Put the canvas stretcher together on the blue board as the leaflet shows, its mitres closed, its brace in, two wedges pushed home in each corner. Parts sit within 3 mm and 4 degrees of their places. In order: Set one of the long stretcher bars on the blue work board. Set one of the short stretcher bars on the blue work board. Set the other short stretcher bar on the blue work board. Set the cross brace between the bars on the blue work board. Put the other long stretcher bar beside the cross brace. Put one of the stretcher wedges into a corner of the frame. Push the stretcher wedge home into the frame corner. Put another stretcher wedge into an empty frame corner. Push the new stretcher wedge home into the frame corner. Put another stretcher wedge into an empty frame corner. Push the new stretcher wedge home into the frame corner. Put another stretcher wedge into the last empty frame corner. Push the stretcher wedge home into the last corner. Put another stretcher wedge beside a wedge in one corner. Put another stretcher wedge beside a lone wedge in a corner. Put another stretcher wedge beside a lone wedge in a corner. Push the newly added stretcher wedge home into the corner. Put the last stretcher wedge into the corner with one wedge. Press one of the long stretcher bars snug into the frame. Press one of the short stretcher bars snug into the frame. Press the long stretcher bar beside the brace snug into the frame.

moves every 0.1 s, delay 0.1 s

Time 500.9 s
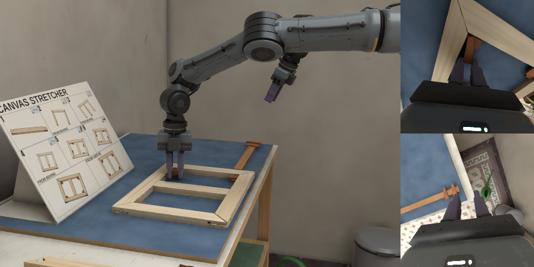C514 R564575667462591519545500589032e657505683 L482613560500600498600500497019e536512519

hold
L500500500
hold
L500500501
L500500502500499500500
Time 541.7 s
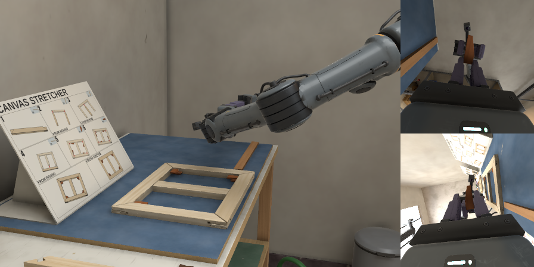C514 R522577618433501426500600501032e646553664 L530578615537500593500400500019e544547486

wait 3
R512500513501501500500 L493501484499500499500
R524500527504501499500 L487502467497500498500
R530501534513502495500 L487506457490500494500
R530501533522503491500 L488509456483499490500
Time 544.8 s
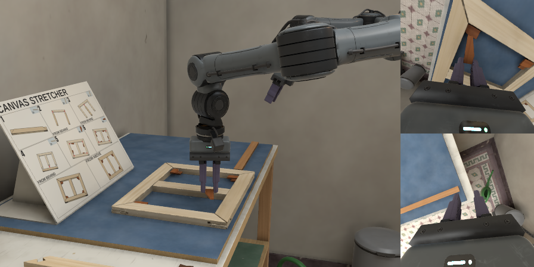C514 R565575667462590519545500589032e657506683 L505604511500600501400500502019e546516454

L501509497
L501516494
L502516493
L501513495500501501500
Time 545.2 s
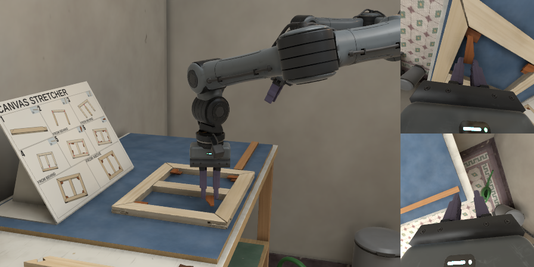C514 R565575667462591519545500589032e657506683 L506610510500600501400500502019e547518454

L501510497
L500506499
L500503499
hold
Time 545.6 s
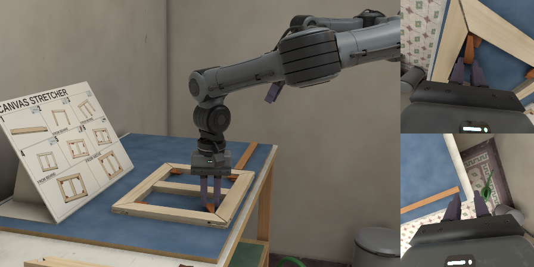C514 R565575667462590519545500589032e657506683 L506613509500600501400500503019e547519453

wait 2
L500499499
L499499498
L499500498501499499500
L499500498
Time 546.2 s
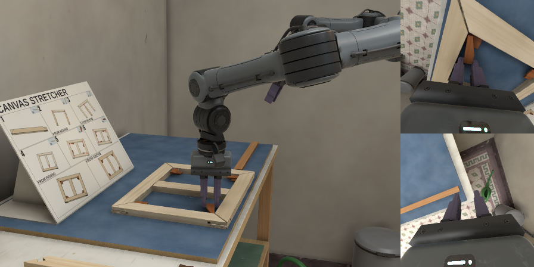C514 R565575667462590519545500589032e657506683 L506613508500600501400500503019e548519453

L499500498
L500500498
hold
L500501499
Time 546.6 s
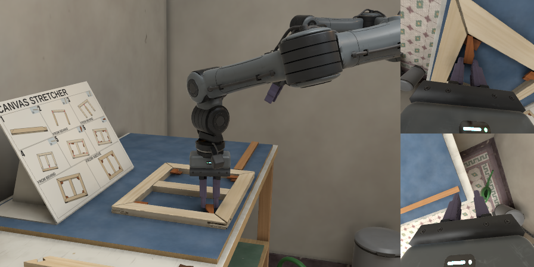C514 R565575667462590519545500589032e657506683 L506613507501600502400501502019e548519452

L499501499
hold
L500500499
L500501498
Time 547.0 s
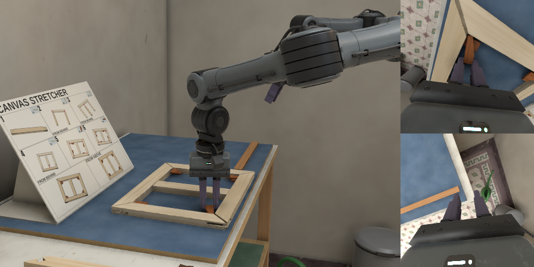C514 R565575667462590519545500589032e657506683 L506613507501600502400501502019e548519452

hold
hold
L499500499
hold
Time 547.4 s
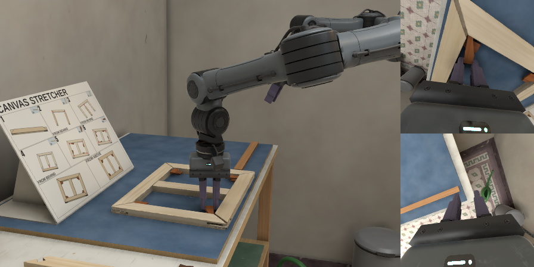C514 R565575667462590519545500589032e657506683 L505613506501600502400501502019e548519452

L500501499
L500501499
L500501498
L499500497
